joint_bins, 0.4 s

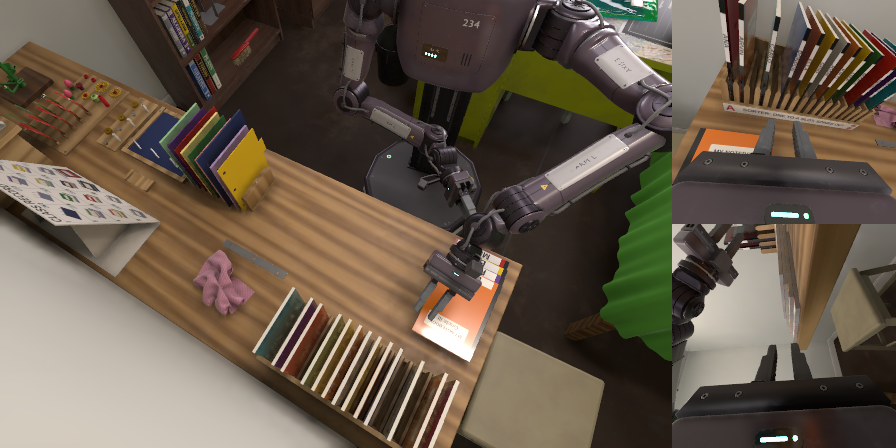R joints 14 11 -85 93 45 -6 -75, 403 196 28, 78 62 0, 0 0 -100, 20. L joints 102 43 -122 93 -15 -22 -51, 710 149 129, 81 -26 -53, -17 -96 21, 24. Torso joints 623. Base. Camera 929 99 950, -37 -23 -90, -40 92 -8

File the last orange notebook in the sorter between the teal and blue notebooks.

128 128 128 128 128 128 128 45 129 157 127 130 109 183 131 56 128 128 128 128
